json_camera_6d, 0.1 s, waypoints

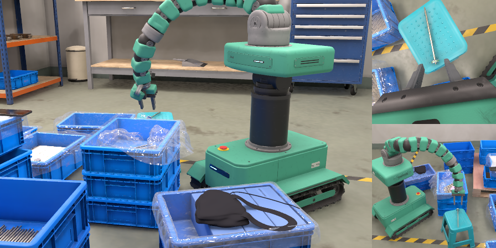R -187 -86 2012, 10 76 64, 97 6 -22, 51. Camera 812, 0 -96 -28
{"arm": {"position": [-0.187, -0.086, 2.012], "rotation": [0.205, -0.648, 0.734, 0.974, 0.060, -0.220], "gripper": 0.051}}

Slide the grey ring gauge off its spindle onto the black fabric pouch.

{"arm": {"position": [-0.186, -0.041, 2.027], "rotation": [0.206, -0.644, 0.737, 0.974, 0.066, -0.215], "gripper": 0.051}}
